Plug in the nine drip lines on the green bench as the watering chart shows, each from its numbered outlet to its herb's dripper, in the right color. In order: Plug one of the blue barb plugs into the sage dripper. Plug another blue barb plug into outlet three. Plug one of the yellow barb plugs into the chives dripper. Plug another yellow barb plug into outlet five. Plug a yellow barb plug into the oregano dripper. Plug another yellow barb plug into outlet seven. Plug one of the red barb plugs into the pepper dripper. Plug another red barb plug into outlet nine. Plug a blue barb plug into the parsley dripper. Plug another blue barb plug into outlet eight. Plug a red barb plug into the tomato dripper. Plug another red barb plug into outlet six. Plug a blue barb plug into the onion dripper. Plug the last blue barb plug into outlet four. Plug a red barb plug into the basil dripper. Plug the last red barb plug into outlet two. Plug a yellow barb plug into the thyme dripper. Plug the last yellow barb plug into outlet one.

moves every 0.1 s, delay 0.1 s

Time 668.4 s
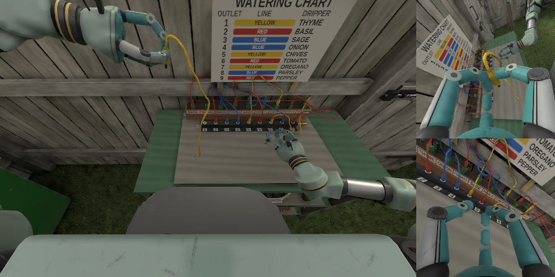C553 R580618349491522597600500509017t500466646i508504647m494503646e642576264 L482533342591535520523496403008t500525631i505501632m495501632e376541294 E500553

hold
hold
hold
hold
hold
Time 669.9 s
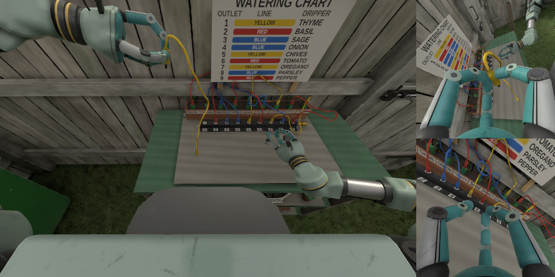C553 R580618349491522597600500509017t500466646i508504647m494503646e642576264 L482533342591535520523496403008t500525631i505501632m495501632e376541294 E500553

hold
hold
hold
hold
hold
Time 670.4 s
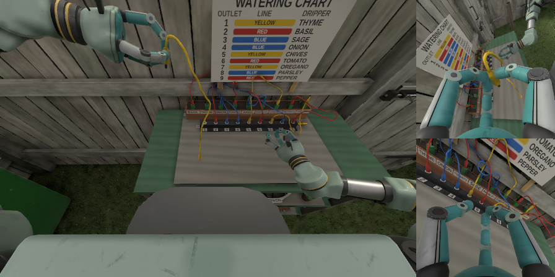C553 R580618349491522597600500509017t500466646i508504647m494503646e642576264 L482533342591535520523496403008t500525631i505501632m495501632e376541294 E500553

hold
hold
hold
hold
hold
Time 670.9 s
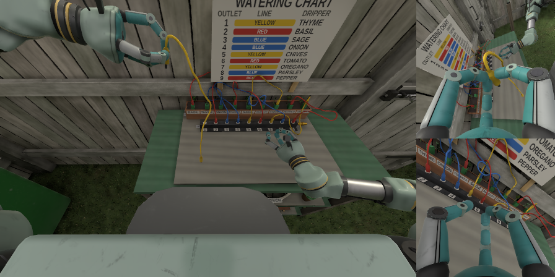C553 R580618349491522597600500509017t500466646i508504647m494503646e642576264 L482533342591535520523496403008t500525631i505501632m495501632e376541294 E500553

hold
hold
hold
hold
hold
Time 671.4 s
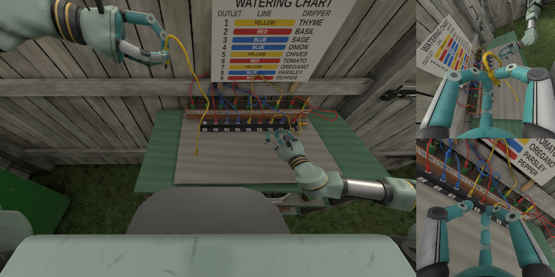C553 R580618349491522597600500509017t500466646i508504647m494503646e642576264 L482533342591535520523496403008t500525631i505501632m495501632e376541294 E500553

hold
hold
hold
hold
hold
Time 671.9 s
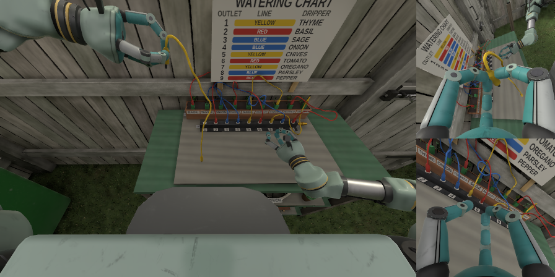C553 R580618349491522597600500509017t500466646i508504647m494503646e642576264 L482533342591535520523496403008t500525631i505501632m495501632e376541294 E500553

hold
hold
hold
hold
hold
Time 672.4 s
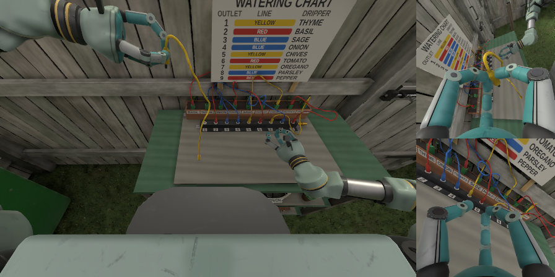C553 R580618349491522597600500509017t500466646i508504647m494503646e642576264 L482533342591535520523496403008t500525631i505501632m495501632e376541294 E500553

hold
hold
hold
hold
hold
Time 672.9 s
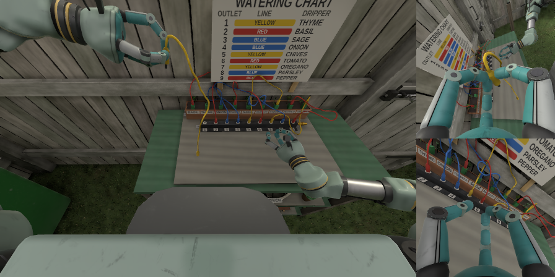C553 R580618349491522597600500509017t500466646i508504647m494503646e642576264 L482533342591535520523496403008t500525631i505501632m495501632e376541294 E500553

hold
hold
hold
hold
hold
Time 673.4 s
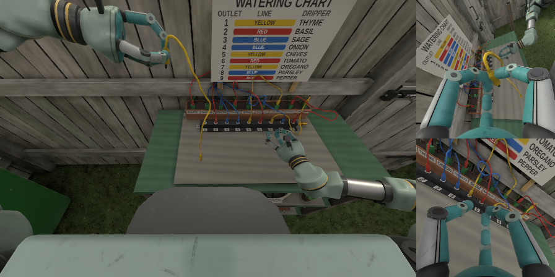C553 R580618349491522597600500509017t500466646i508504647m494503646e642576264 L482533342591535520523496403008t500525631i505501632m495501632e376541294 E500553

hold
hold
hold
hold
hold
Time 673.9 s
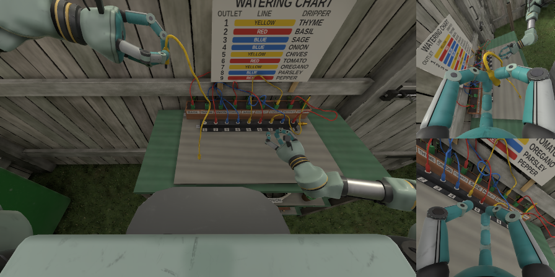C553 R580618349491522597600500509017t500466646i508504647m494503646e642576264 L482533342591535520523496403008t500525631i505501632m495501632e376541294 E500553

hold
R489497493500493500500
R477497487500485500500
R459498479500477500500
R446501473500472500500
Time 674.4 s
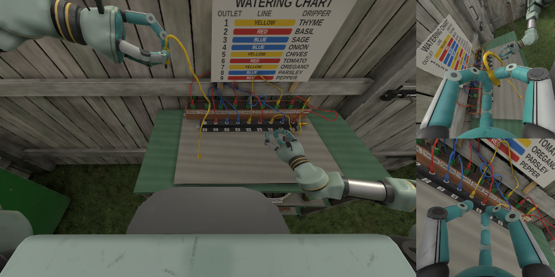C553 R577618348486522597599500514017t500466646i508504647m494503646e643575264 L482533342591535520523496403008t500525631i505501632m495501632e376541294 E500553

R437505469500471500500
R432507468499471500500
R430508469499472500500
R429509470499472500500
R429509471500473500500e481520530
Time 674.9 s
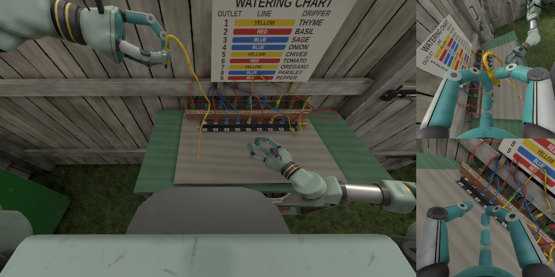C553 R554620338453522586588500548017t500466646i508504647m494503646e641577266 L482533342591535520523496403008t500525631i505501632m495501632e376541294 E500553

R428509472500475501500e477522535
R427509474500476501500e471523541
R427509477500478500500e465521547
R432508482500483500500e460516553
R439507487500488500500e457512554
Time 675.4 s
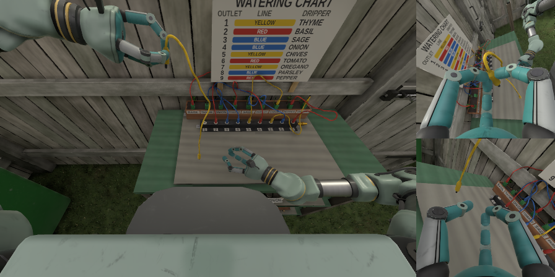C553 R525624327428522566568501574017t500466646i508504647m494503646e633586279 L482533342591535520523496403008t500525631i505501632m495501632e376541294 E500553

R454508496500493500500e462509544
R469510503
R482509506
R490507505
R495503503
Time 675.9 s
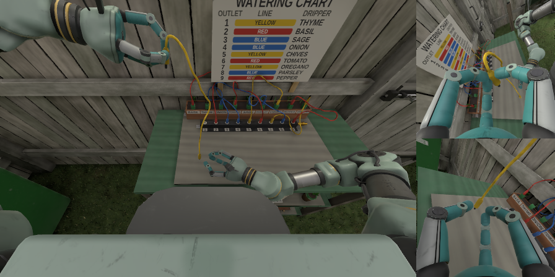C553 R508627326421522558559501580017t500466646i508504647m494503646e620590294 L482533342591535520523496403008t500525631i505501632m495501632e376541293 E500553

hold
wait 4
R501499499
hold
R502499499
hold
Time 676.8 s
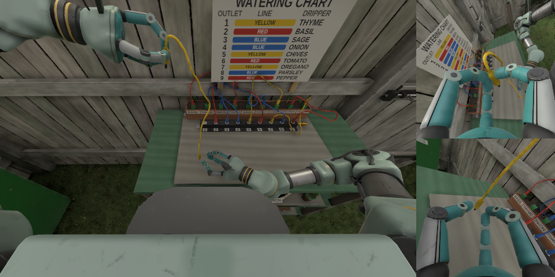C553 R507629327421522558559501581017t500466646i508504647m494503646e619591295 L482533342591535520523496403008t500525631i505501632m495501632e376541293 E500553

hold
hold
R493504505497500499500
R486508511494500498500
R480510515494500498500e477496525
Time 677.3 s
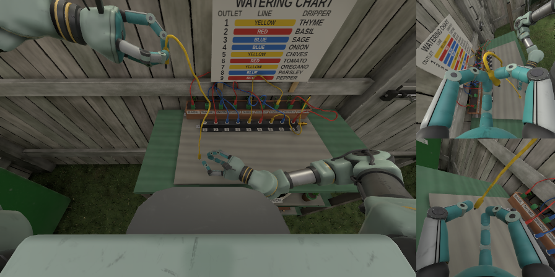C553 R506629328421523557559502581017t500466646i508504647m494503646e619591295 L482533342591535520523496403008t500525631i505501632m495501632e376541294 E500553

R480508515e475494526
R484506511e479495521
R488503508
R493501504
R496500502
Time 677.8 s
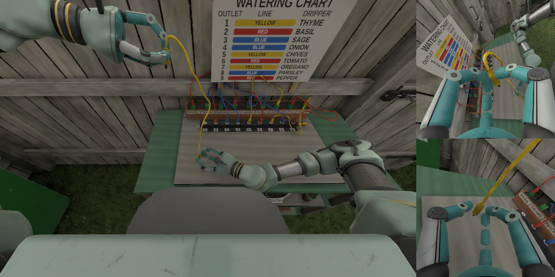C553 R500633332422527556559505580017t500466646i508504647m494503646e611590303 L482533342591535520523496403008t500525631i505501632m495501632e376541293 E500553

hold
hold
hold
R498498499t500503500i496499500m503499500
R498498498t500504500i496498500
R498498498
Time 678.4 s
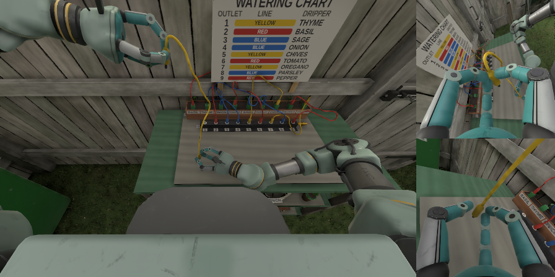C553 R499633333422527556559505580016t500467646i507503647m494503647e610590304 L482533342591535520523496403008t500525631i505501632m495501632e376541293 E500553

Rt500504500
Rt500504501
Rt500504501
Rt500505500
Rt500506500
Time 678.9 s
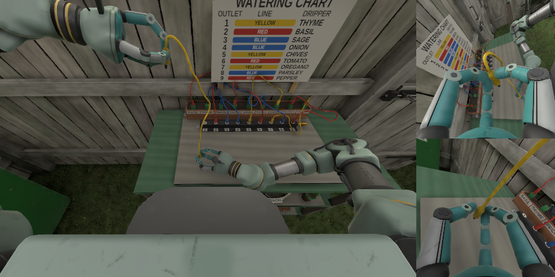C553 R498633333422527556559505580011t500473647i507503648m494503647e609590304 L482533342591535520523496403008t500525631i505501632m495501632e376541293 E500553

Rt500506500
Rt500507497i488495493m510495494
Rt500521489i472485478m526485479
Rt500532480i461478459m538478460
Rt500534477i460477453m540478454
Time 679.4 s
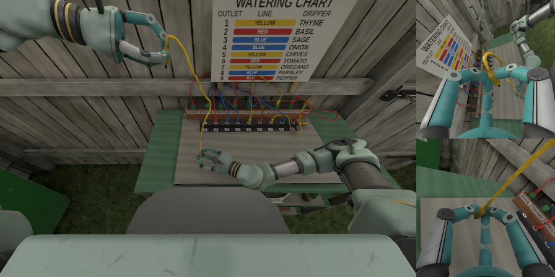C553 R498633333422527556559505580006t500478646i505502647m494502647e609590304 L482533342591535520523496403008t500525631i505501632m495501632e376541293 E500553

Ri460478453m540478454
Rm540478455
Rt500533479
Rt500532479
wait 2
R501488506499504502500 L499512503497499500500
R501478517499509503500 L497527508494498499500
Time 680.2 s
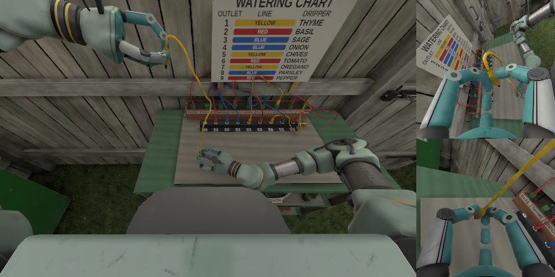C553 R498633333422527556559505580004t500480645i504502647m495502646e609590304 L482533342591535520523496403008t500525631i505501632m495501632e376541293 E500553

R503471535498517503500 L493547515491495496500
R504472553498524502500 L489560522491493491500
R505478565498529500500 L485568528493488486500
R505485573498531498500 L482569534497484484500
R505492575498533496500 L480567538501478483500e492547480
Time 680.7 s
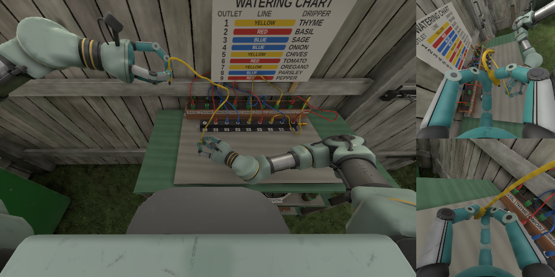C553 R500625347435526571575508566004t500480645i504502647m495502646e605589308 L480550348592531523528486405008t500525631i505501632m495501632e374552291 E500553

R504499575498533494500 L479562540504474485500
R504505569498532493500 L482550536506474489500t500491495i480508481m520508481
R503510563498530492500 L485538529506478493500t500489494i478509478m522509478
R503515556499527492500 L490525522506482496500t500486492i475510473m525511473
R502521549499522493500 L494517517505486498500t500487493i476510475m524510475
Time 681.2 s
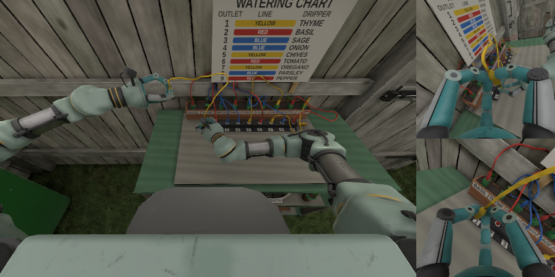C553 R502625376470531590595503530004t500480645i504502647m495502646e589592315 L473572364585513550552481417008t500525631i505501632m495501632e372565285 E500553

R502525541499517494500 L493513516505487499500t500491496i479508481m520508481e504457516
R503525530 L491513518505486500500t500493497i481507483m519507483
R504522520 L487517525506481502500
R504515511 L482521537507475505500t500492496i481507482
R503510506 L478523545508471508500t500491495i480508481m520508481
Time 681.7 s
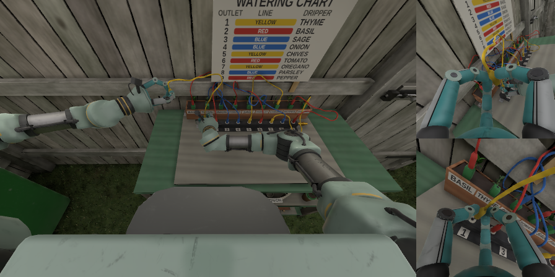C553 R504633391493534594600497509004t500480645i504502647m495502646e574596317 L469578372575507566566485426008t500525631i505501632m495501632e373552290 E500553

L477520546506475508500t500489494i478509478m522509478
L481514538504483506500t500487493i476510475m524510475
L488507524t500486492i475510473m525511473
L494502511t500487493i476510474m524510475
L498499503t500491496i479508481m520508481
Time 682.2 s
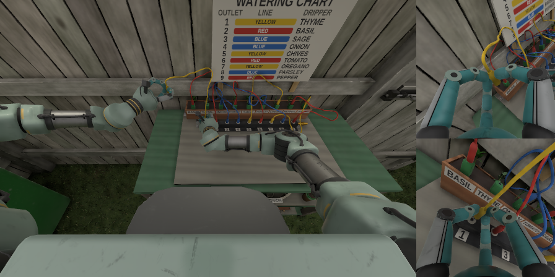C553 R504636393493534594600496509004t500480645i504502647m495502646e573596317 L461585388554506584584495447007t500525631i505501632m495501632e380550298 E500553

Lt500492497i481507483m519507483
hold
Lt500492496i481507482
hold
hold
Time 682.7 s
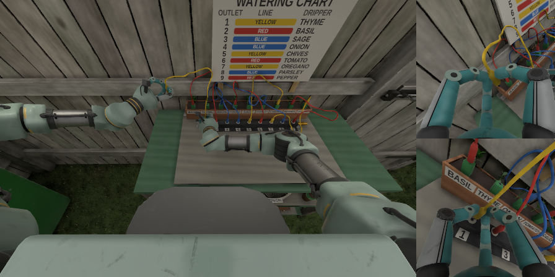C553 R504636393493534594600496509004t500480645i504502647m495502646e573596317 L460585389553506585585496448008t500525631i505501632m495501632e380551299 E500553

L503498499
R502498499
L504498499
hold
hold
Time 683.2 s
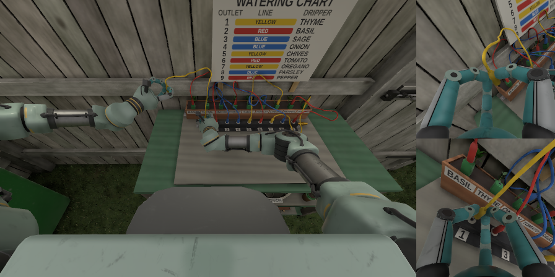C553 R504636393493534594600496509004t500480645i504502647m495502646e573596317 L461585389552506585585496448008t500525631i505501632m495501632e380551299 E500553

hold
hold
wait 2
R498501498501500501500
R496504498
R496506499
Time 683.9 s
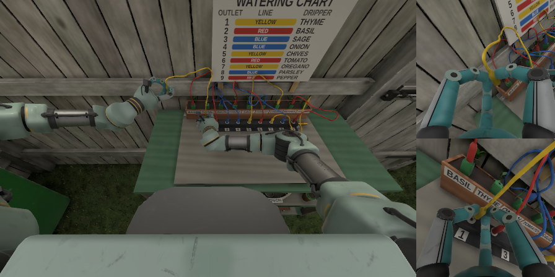C553 R504636393493534594600496509004t500480645i504502647m495502646e573596317 L461585389553506585585496448008t500525631i505501632m495501632e380551299 E500553

R499507500
R500506500
R501505499
R501503499
hold
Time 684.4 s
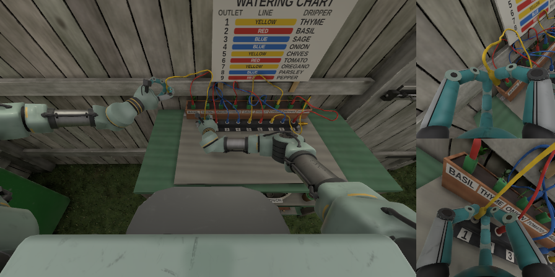C553 R503639393493533594600497509004t500480645i505502647m495502646e572598317 L461585389553506585585496448008t500525631i505501632m495501632e380551299 E500553

hold
hold
hold
R501502499
R501504499
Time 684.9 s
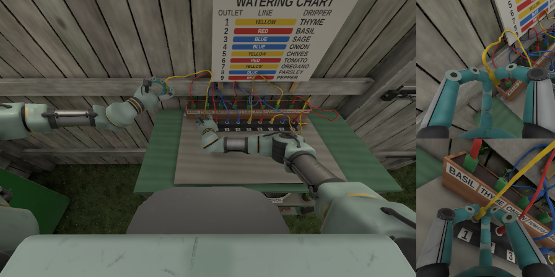C553 R503639393493533594600497509004t500480645i505502647m496503646e571598317 L461585389553506585585496448008t500525631i505501632m495501632e380551299 E500553

hold
R501504498
hold
hold
hold
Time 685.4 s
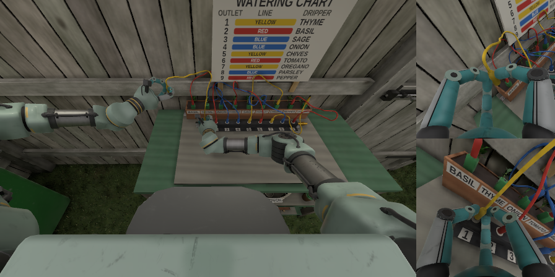C553 R503640394493533594600497509004t500480645i505502647m496503646e571598317 L461585389553506585585496448008t500525631i505501632m495501632e380551300 E500553

R501502498
hold
R501502498
hold
hold
R502502498
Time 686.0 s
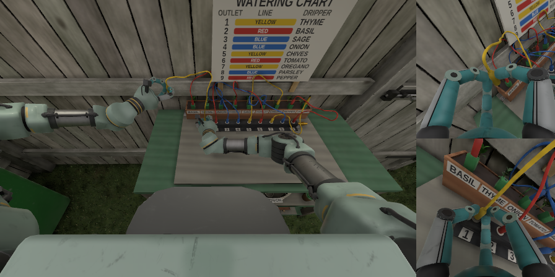C553 R503640393493533594600497509004t500480645i505502647m496503646e571598316 L461585389553506585585496448008t500525631i505501632m495501632e380551300 E500553

R502503498
hold
hold
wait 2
R502501498
R502499498
